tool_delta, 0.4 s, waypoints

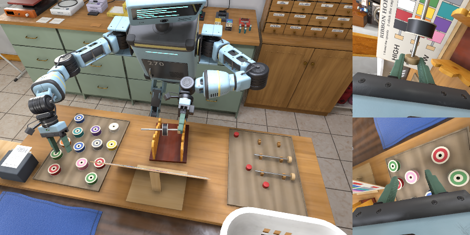R -493 818 581, 23 88 -43, -92 34 20, 62. L 16 749 634, -17 40 -90, -1 91 41, 30. Base. Camera 955, 0 73 68, 100 0 0

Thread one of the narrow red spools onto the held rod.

R526572535472514471500 L501500500500500500470 B500500500
